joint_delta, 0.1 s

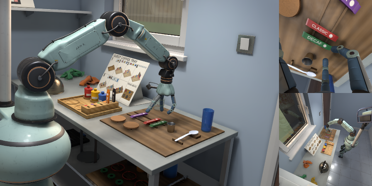R joints 10 49 73 1 54 -11, 604 -103 85, -1 1 -100, 100 1 -1, 97, tips 0 -116 123, 23 13 147, -23 13 147. Torso joints 319. Base. Camera -398 -1020 560, 64 71 -28, 75 -66 5

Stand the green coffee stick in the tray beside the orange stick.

R498511505496480508499i500500500m500500500 B500500500
